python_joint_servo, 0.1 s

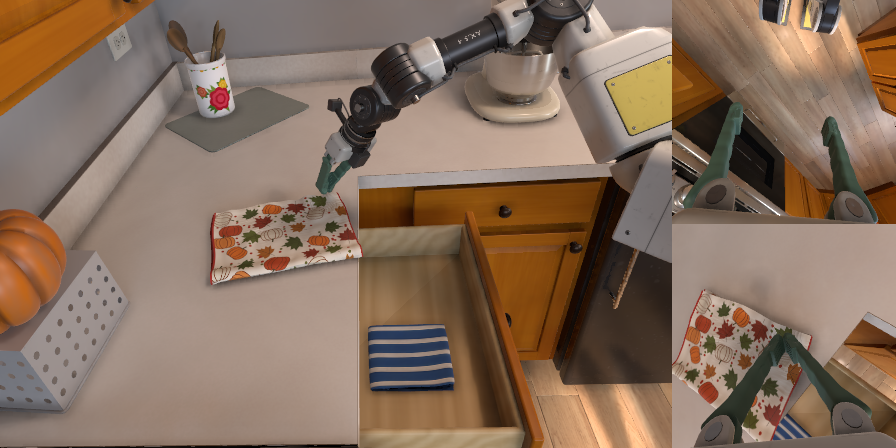R joints 59 136 -49 99 -47 10 0, 328 -895 971, 17 -50 -85, -98 -1 -20, 0. L joints 163 1 -96 112 -71 29 -155, 433 -18 903, 0 0 -100, 0 100 0, 124. Torso joints 229. Camera 895 -177 1561, -50 -61 -61, -73 68 -8
right.servo_j([1.032, 2.374, -0.862, 1.725, -0.814, 0.167, 0.001])
right.gripper.move(0.000)
left.servo_j([2.850, 0.011, -1.683, 1.957, -1.231, 0.510, -2.711])
left.gripper.move(0.124)
torso.move(0.229)

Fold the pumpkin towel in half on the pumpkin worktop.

right.servo_j([0.979, 2.359, -0.837, 1.673, -0.794, 0.183, -0.083])
right.gripper.move(0.015)
